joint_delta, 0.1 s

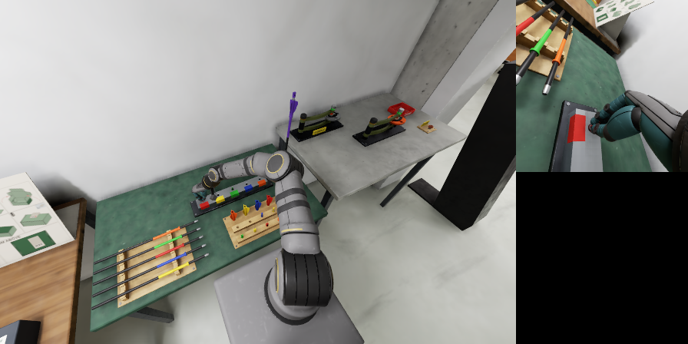R joints 27 77 50 81 -40 20 -37, 567 146 55, 0 0 -100, 56 83 0, 0, tips 13 33 104, 20 42 106, 5 46 105. Torso joints 588. Base. Camera 10 125 824, 59 -28 -76, -43 -90 0

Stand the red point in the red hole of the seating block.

R498509496496498494496500t500503499i500499500m500499499
